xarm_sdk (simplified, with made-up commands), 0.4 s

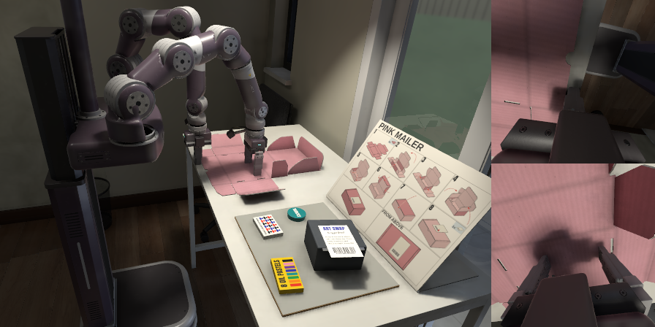R 472 -39 837, -1 -1 -100, 0 -100 1, 94. L 284 59 835, 0 0 -100, -100 -1 0, 0. Base. Camera 64 -1096 1433, 30 84 -46, 95 -32 4
right.set_servo_cartesian([472.3, -38.8, 837.3, 179.6, 0.5, -0.3])
right.set_gripper_position(850)
left.set_servo_cartesian([284.1, 59.4, 834.7, 179.9, 0.0, -89.4])
left.set_gripper_position(0)
base.move(0.0, 0.0, 0.0)

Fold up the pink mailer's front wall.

right.set_servo_cartesian([472.7, -38.7, 831.7, 179.7, 0.4, -0.3])
left.set_servo_cartesian([283.9, 59.6, 829.4, 179.9, -0.1, -89.4])
base.move(0.1, 0.0, 0.0)
